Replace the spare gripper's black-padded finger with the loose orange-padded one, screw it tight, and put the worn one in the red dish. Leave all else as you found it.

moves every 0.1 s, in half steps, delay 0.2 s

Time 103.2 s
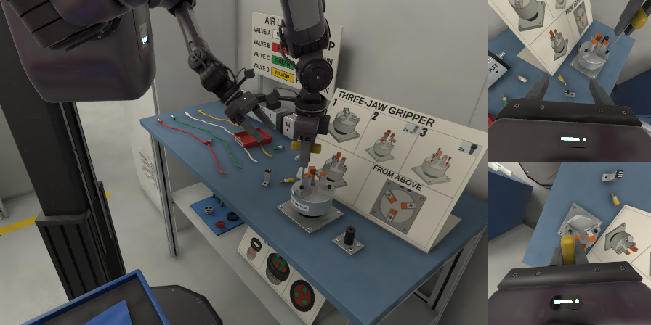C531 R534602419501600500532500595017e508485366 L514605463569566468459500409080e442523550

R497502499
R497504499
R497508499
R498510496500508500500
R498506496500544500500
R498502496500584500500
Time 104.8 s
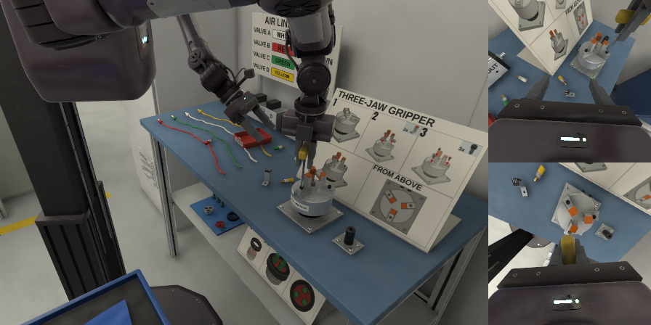C531 R534604419500600500583500444017e511503356 L514605463569566468459500409080e442523550

R498502496500606500500e501524493
R498502496500606500500e501510497
R498502496500606500500e501504502
R497502497499606498500e501498506
R498502496499606498500e501502502
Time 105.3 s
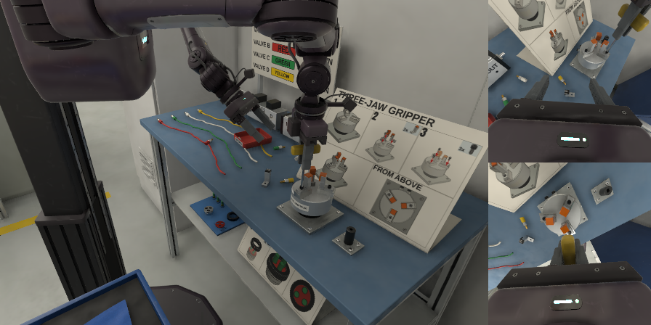C531 R534604419500600500497500400017e511507354 L514605463569566468459500409080e442523550

R498502496500606500500e501504502
R498502496500606500500e501504502
R498502496500604500500e501500506
R498502496500604500500e501500506
R498502496500606500500e501500506 Le507498497
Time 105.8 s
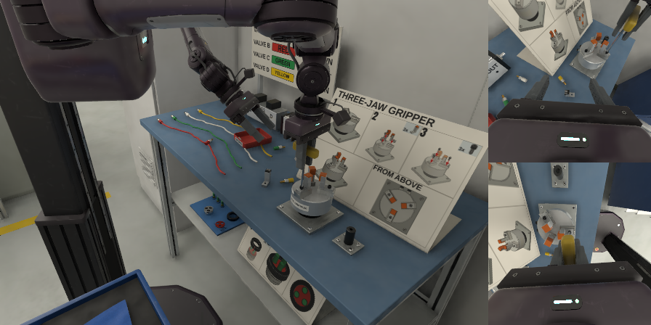C531 R534604419500600500414501450017e511507354 L514605463569566468459500409080e442523550

R498502496500606500500e501504506 Le504504498
R498502496500604500500e500504504
R498502496500604500500e501500506
R498500496500598500500
R498494496500558500500e500520496
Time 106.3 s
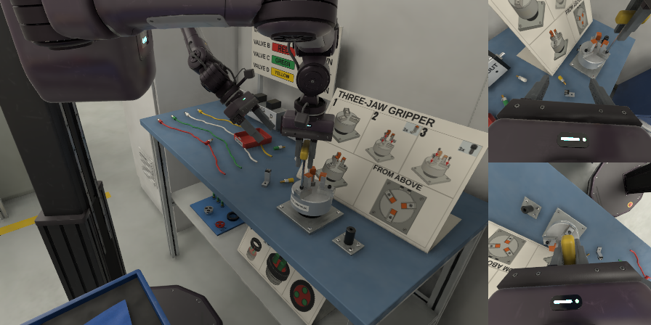C531 R534605419500600500411500546017e511507354 L514605463569566468459500409080e443523550

R498486496500506500500
R497484497500454500500
R497490497499416498500
R497498499499400498500
R497498499500396500500e500470515
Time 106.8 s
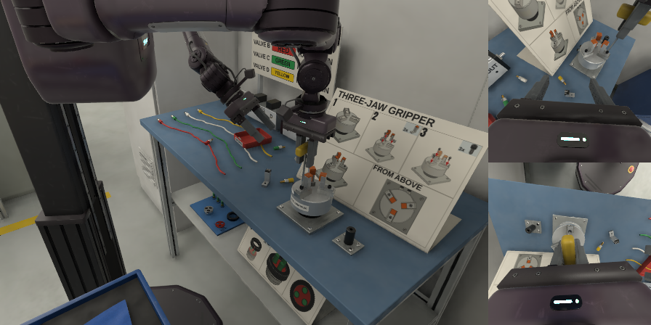C531 R534603419500600500417500555017e511507354 L514604463569566468459500409080e442523550

R499498498498396501500
R499498498500398500500
R497500497500398500500
R497498497500396500500e498472516
R497498497500396500500
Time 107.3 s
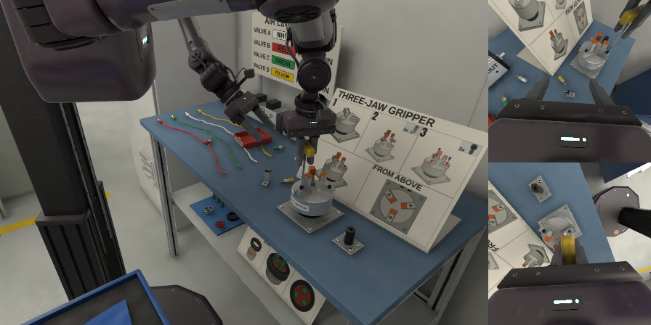C531 R534603419500600500408500461017e511500357 L514605463569566468459500409080e442523550

R499498498502398499500
R499498498500398500500e496472515
R498498496500396500500
R497498497500396500500
R497498497500398500500e498488514
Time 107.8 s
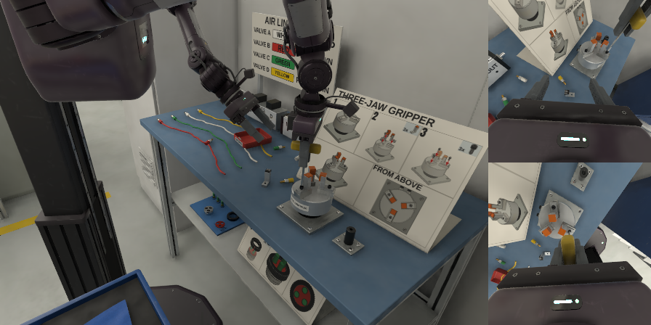C531 R534603419500600500482500402017e510492361 L514605463569566468459500409080e443523550

R497498497500398500500e500500504
R499498498502396499500e501504502
R499498498502396499500e502506499
R498498496500398500500e502506499
R497500497500398500500e501502506
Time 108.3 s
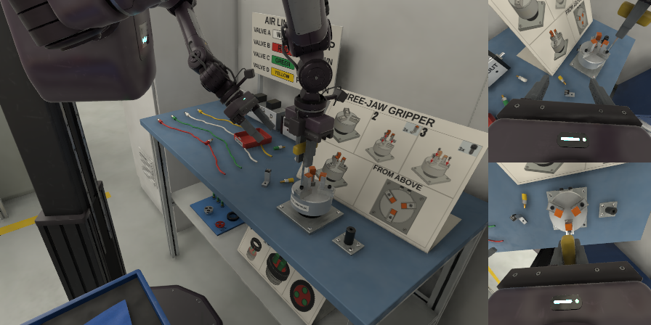C531 R533603419500600500566500424017e509490362 L514605463569566468459500409080e443523550

R497500499500396500500e501502506
R499498498500396500500e501500506
R498498496500396500500e501502502
R498498496500396500500e500498504
R497500497500396500500
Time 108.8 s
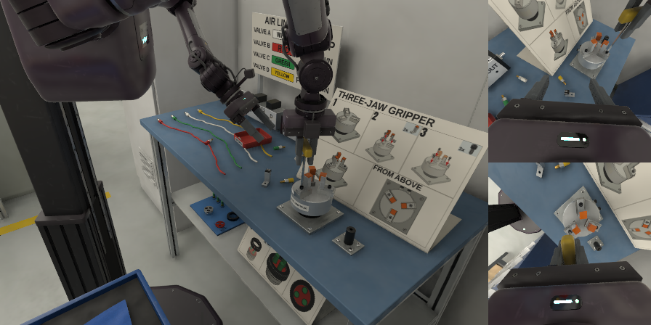C531 R534603419500600500597500523017e509490362 L514604463569565468459500409080e443523550

R497498499500398500500
R497498499500404500500
R499498498500428500500
R498498496500460500500
R498498496500482500500
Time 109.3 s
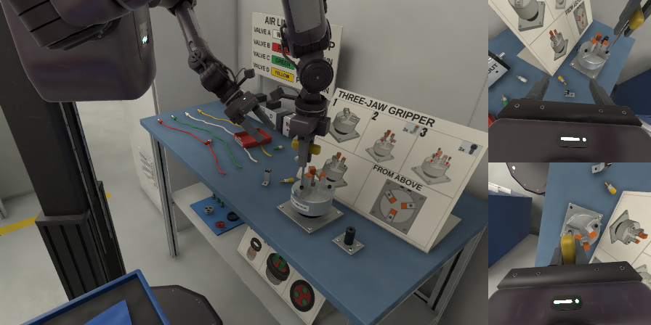C531 R534603419500600500539500592017e508485366 L514605463569566468459500409080e443523550

hold
hold
hold
R497500499
R497504499
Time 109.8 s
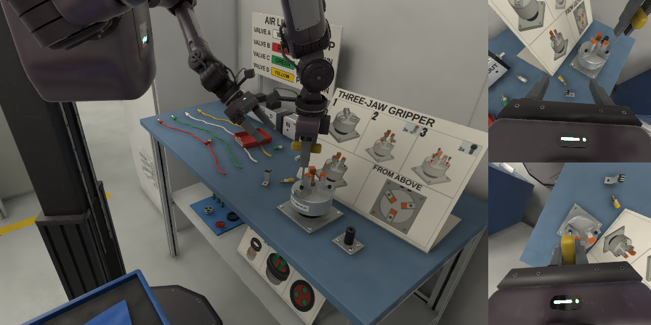C531 R534603419500600500527500596017e508484367 L514605463569566468459500409080e443523550

R497508499
R498510496502508499500
R498508496502544499500
R497502497500584500500
R497502497500604500500
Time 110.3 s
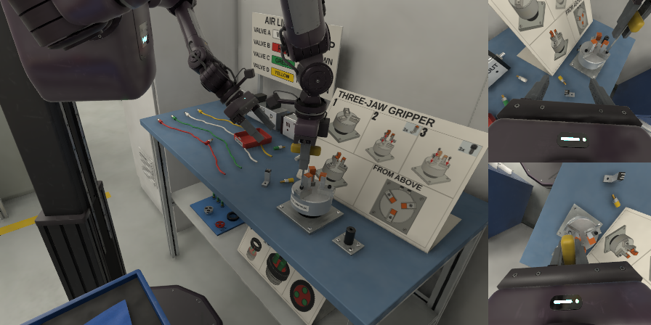C531 R534605419500600500534500594017e508485367 L514605463569566468459500409080e443523550

R498502496500608500500
R498502496500606500500
R497502497502606499500
R497502497502608499500
R498502496500608500500
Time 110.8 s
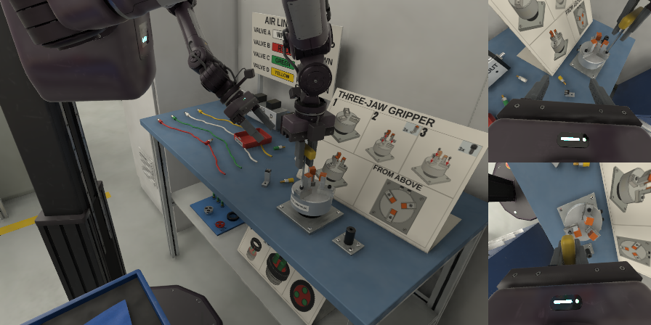C531 R534605419500600499597500525017e510493361 L514605463569566468459500409080e443523550

R499502498500606500500
R497502497500606500500
R497502497502608499500
R498502496502608499500e500526491
R499502498500606500500
